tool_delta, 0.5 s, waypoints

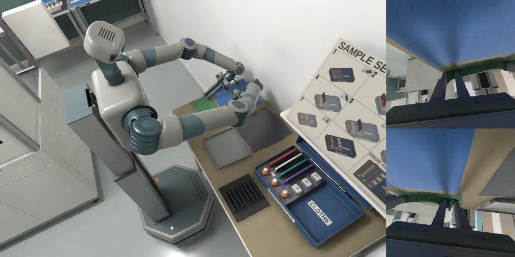R -26 1049 946, -82 54 -18, 21 0 -98, 24. L -97 1050 1119, -82 50 -27, 31 0 -95, 24. Base. Camera 1078, -14 77 63, 98 18 0

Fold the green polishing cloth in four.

R485493449495537495500 L484494451495540496500
